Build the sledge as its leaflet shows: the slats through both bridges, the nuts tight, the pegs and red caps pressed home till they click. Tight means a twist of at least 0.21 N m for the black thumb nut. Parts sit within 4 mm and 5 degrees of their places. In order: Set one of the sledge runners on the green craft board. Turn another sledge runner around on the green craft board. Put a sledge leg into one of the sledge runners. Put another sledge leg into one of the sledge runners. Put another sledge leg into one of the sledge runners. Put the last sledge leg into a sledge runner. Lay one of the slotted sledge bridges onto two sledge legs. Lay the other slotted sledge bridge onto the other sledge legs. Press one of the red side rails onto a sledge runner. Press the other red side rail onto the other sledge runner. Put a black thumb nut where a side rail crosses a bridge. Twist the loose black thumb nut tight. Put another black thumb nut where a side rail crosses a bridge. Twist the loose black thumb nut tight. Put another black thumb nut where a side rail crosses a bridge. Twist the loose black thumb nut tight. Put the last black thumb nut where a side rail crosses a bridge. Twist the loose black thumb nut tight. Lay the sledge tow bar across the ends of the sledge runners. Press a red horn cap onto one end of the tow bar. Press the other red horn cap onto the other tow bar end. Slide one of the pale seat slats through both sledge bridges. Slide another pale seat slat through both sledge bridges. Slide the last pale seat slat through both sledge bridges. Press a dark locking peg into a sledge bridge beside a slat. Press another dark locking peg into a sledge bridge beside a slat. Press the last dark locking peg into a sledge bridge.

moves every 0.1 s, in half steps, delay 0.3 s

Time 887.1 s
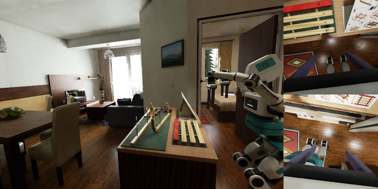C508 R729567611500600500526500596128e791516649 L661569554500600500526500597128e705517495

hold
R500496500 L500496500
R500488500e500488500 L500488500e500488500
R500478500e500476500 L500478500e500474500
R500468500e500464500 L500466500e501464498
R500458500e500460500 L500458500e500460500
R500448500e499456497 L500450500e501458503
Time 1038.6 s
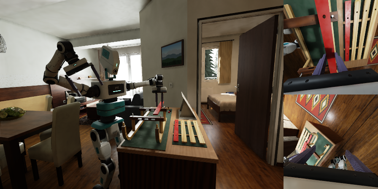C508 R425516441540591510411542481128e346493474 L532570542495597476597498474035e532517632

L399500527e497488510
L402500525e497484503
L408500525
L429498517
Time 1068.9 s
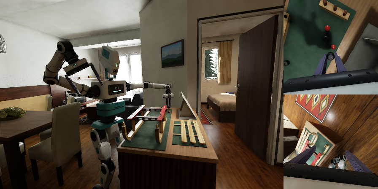C508 R425516441540591510411542481128e346493474 L582602657501600500594499534030e511528683

L465454411497468501500
L465454411497466501500
L465456413499466502500e526486466
L465456411499468502500e527480462
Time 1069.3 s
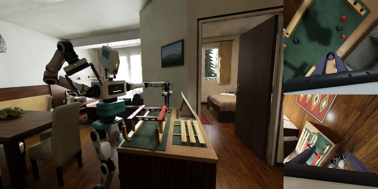C508 R425516441540591510411542481128e346493474 L574592637501600501583499555030e512527681

L463456411499468502500
L463460411500468500500
L464464409500466500500
L463470406499466502500
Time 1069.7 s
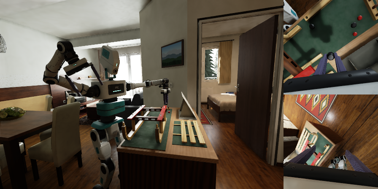C508 R425517441540591510411542481128e346493474 L565580615501600500564500577030e519524672

L461476406499466502500
L463484406500464500500
L465486411498466499500
L473492433498476499500e514484450
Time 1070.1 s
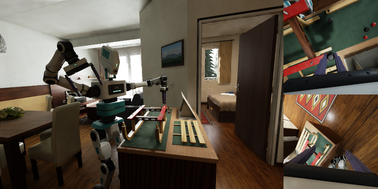C508 R425516441540591510411542481128e346493474 L558573597500600500546499589030e525521663

L482498457500484500500
L491498476497490501500
L495500488
hold
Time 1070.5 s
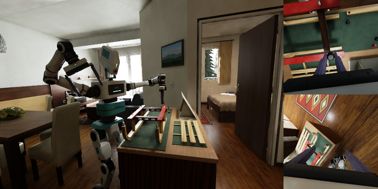C508 R425517441540591510411541481128e346493474 L550570579501600501524499597030e529518649

hold
L500500500
hold
hold
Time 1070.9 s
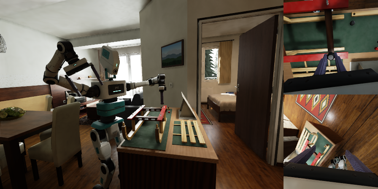C508 R425517441540591510411542481128e346493474 L549570575500600500519500598030e530518647

L511506497
L523514495503498499500
L525518495
L520518496
L511518497
L504516499
